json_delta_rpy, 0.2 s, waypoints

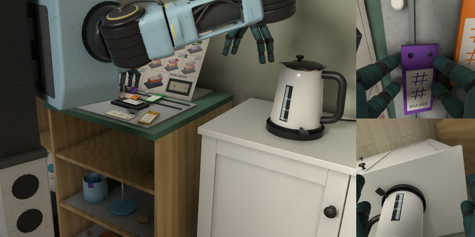R 507 -161 261, 0 0 -100, 0 100 0, 112, tips 19 -66 131, 19 66 131, -19 66 131, -19 -66 131. L 503 430 30, 22 7 -97, -94 -24 -23, 38, tips 19 27 131, 19 -27 131, -19 -27 131, -19 27 131. Base. Camera -339 -850 463, 62 71 -35, 76 -65 2

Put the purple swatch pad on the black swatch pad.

{"right": {"position": {"x": 0.0, "y": 0.8, "z": 0.0}}, "left": {"position": {"x": 0.7, "y": 0.2, "z": -0.4}, "grip": 0.25, "thumb": {"thumb_x": 0.0, "thumb_y": -5.0, "thumb_z": 0.0}, "index": {"index_x": 0.0, "index_y": 5.0, "index_z": 0.0}, "middle": {"middle_x": 0.0, "middle_y": 5.0, "middle_z": 0.0}, "ring": {"ring_x": 0.0, "ring_y": -5.0, "ring_z": 0.0}}, "base": {"forward": -0.4, "left": 0.5, "turn_left": 0.0}}
